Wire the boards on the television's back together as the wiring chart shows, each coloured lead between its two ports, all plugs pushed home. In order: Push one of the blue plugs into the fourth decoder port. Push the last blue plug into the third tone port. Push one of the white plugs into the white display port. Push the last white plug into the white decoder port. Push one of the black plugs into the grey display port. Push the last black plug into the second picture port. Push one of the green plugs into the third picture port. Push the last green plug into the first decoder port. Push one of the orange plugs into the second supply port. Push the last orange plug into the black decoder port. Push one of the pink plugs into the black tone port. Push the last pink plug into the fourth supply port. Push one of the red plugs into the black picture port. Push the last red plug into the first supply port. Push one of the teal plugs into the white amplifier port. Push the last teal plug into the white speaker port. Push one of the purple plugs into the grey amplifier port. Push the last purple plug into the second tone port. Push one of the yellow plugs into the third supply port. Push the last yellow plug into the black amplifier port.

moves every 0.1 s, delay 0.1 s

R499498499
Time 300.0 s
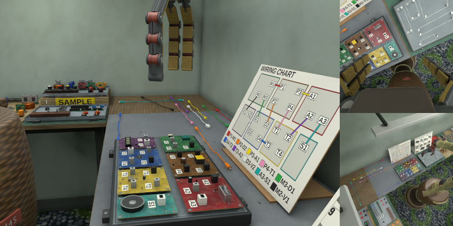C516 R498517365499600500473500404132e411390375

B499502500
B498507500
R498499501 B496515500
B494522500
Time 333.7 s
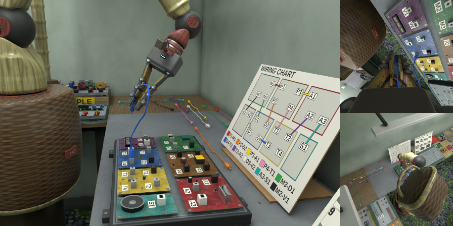C516 R475547446445577468581541458011e444414467

R504502448472506495500
R504510448473506494500
R504519451476504494500
R503529462483502496500
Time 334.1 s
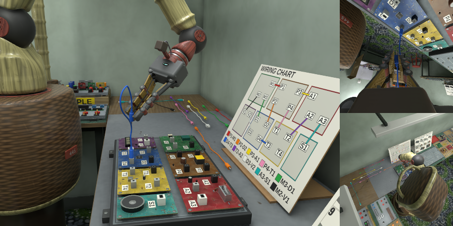C516 R477550424445563446577514438011e451422464

R503533474491500497500
R500530485496499498500
R499523493
R499512497
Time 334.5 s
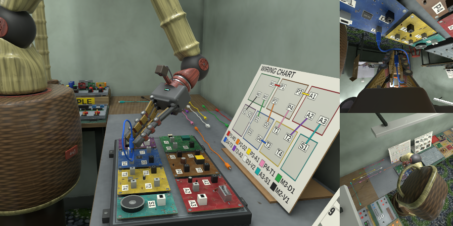C516 R478563411445556437576501435011e461434460

hold
hold
hold
R499500499500500500490
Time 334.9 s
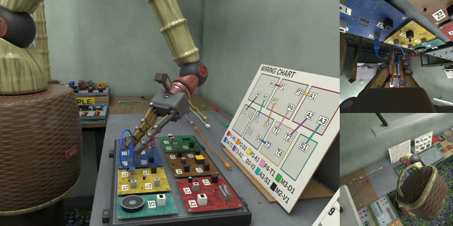C516 R478566411446556437576500435011e462436459

R500501498501500499500
R501502496
R501502495501500499500
R501502495501500499500
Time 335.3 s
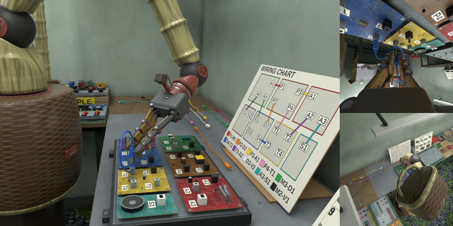C516 R479567410447557437576500435011e462437459

R501502496501500498500
R501502496
R501502496501500499500
R500503496
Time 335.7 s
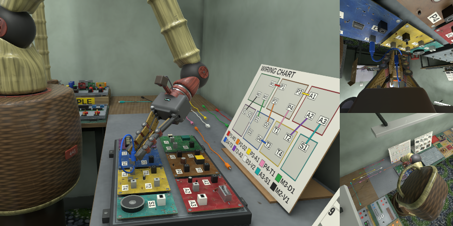C516 R480568408448559438576499435010e462437457

R499504498
R499504499
R499504500
R499504500
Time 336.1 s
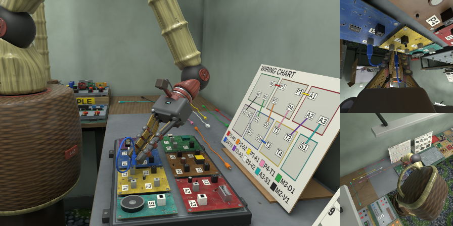C516 R480570408448559439576500435010e463439457

R500502501
R502499503
R503498504
R503499504
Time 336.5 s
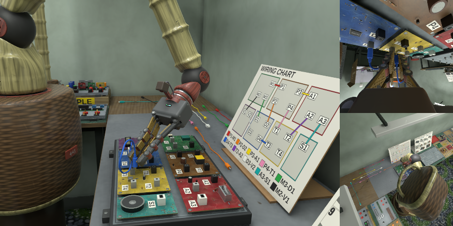C516 R481572408448559439576500435010e464440457

R502500503
R501501502
R499503500
R497503499
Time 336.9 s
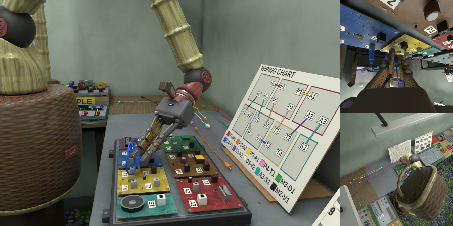C516 R482572410448559438576500435010e465441458

R496501497
R496499495
R495499495
R495499495
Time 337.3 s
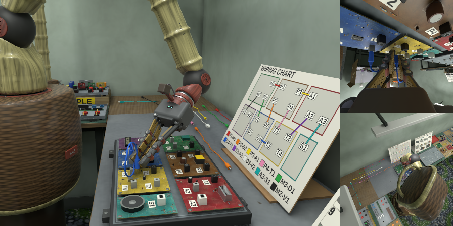C516 R482574409448559439576500435010e465441457

R496497496
R498494498
R498493498
R499493499
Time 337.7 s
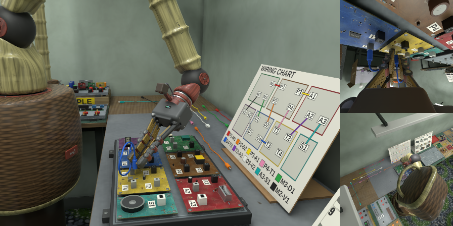C516 R480573408448559439576500435010e464440457

R499493499
R499492500
R499492500
R498494500
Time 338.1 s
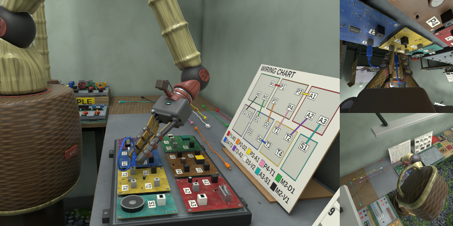C516 R480570408448559439576499435010e463438457

R497495501
R496495503
R496495503
R496495503
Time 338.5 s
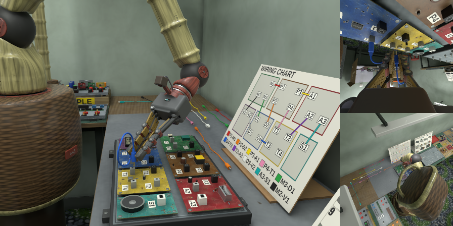C516 R480568408448559439576500435010e462437457

R496495503
R497496502
R498498501
hold
